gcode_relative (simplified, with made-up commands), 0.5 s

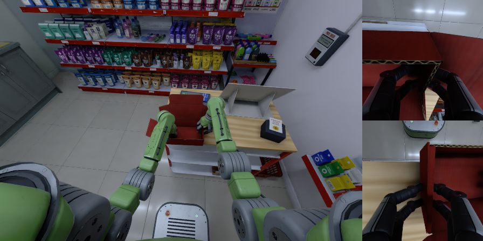R 588 -105 913, 0 13 -99, -3 99 13, 3, tips 19 -4 142, 18 15 143, -18 15 143, -18 -4 142. L 576 117 880, 28 1 -96, -2 100 0, 0, tips 18 2 143, 18 -13 143, -18 -7 141, -18 8 141. Base. Head 5 52. Camera 109 6 1622, 62 5 -79, 8 -100 0

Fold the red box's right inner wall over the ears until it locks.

T1 G91 G1 X-0.1 Y-2.4 Z1.0 A3.2 B0.1 C-0.1 S0.0
T1 M100 (index) 0.0 -0.9 -0.9
T1 M100 (middle) 0.0 -0.7 -1.1
T1 M100 (ring) 0.0 0.1 1.3
T2 G91 G1 X0.0 Y0.3 Z0.0
